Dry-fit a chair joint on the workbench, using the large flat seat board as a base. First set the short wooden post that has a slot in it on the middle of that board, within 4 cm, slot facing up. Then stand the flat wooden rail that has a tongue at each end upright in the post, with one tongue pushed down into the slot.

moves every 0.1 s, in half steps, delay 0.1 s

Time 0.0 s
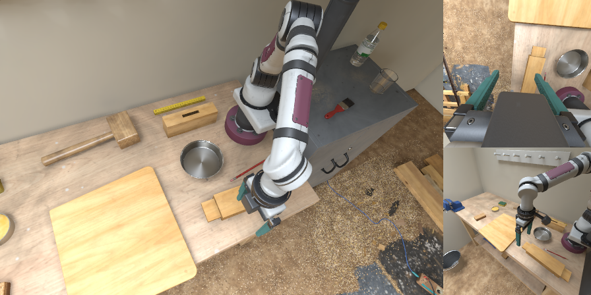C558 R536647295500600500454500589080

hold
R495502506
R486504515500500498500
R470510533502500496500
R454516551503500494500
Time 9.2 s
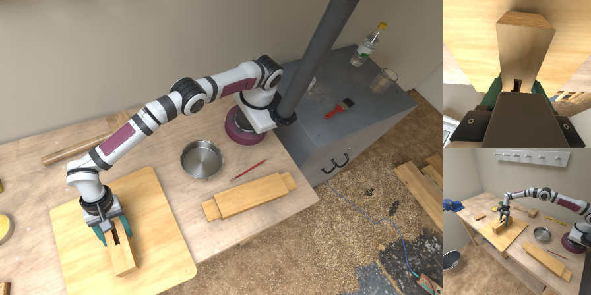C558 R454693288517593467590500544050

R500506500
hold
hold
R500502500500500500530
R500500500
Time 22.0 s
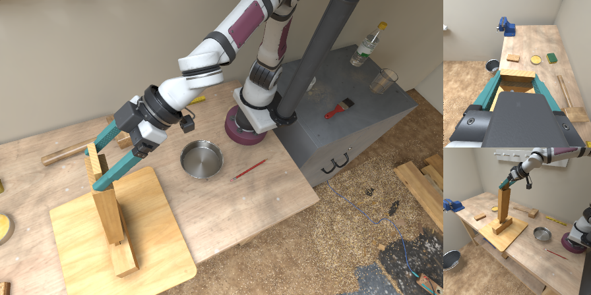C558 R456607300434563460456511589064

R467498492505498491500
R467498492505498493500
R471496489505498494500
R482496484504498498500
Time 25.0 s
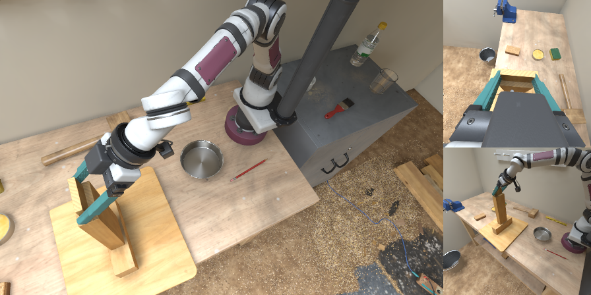C558 R451618289439572469455500589076

R500498500
R504494502
R511486505
R521474510
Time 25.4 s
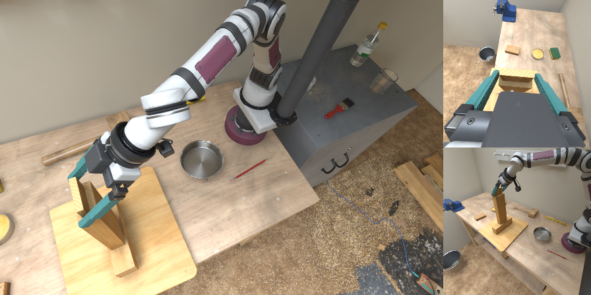C558 R452617290439573469455500589080

R529460513
R530444516
R531434514
R527438513
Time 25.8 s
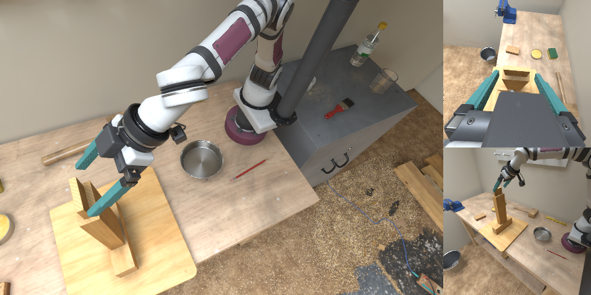C558 R458606293439573469455500589080

R521446510
R513460508
R507476505
R504490502
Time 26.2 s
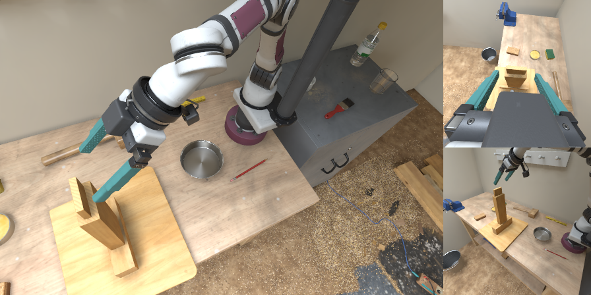C558 R461597294439573469455500589080

hold
hold
hold
hold
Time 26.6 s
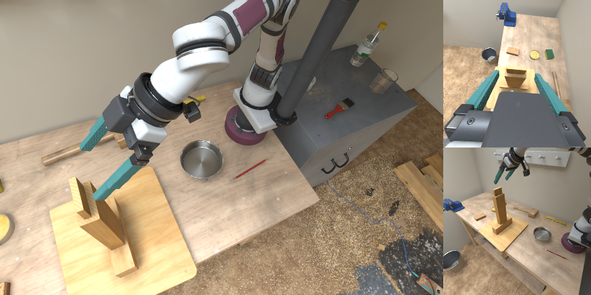C558 R461596294439573469455500589080

hold
hold
hold
hold
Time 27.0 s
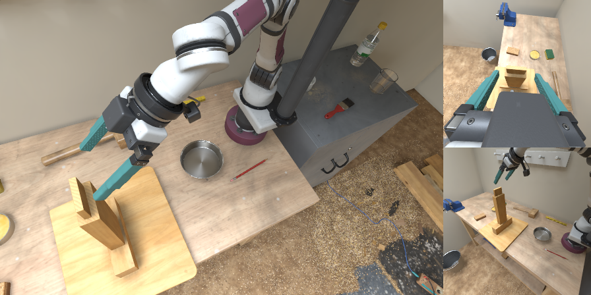C558 R461597294439573469455500589080

done
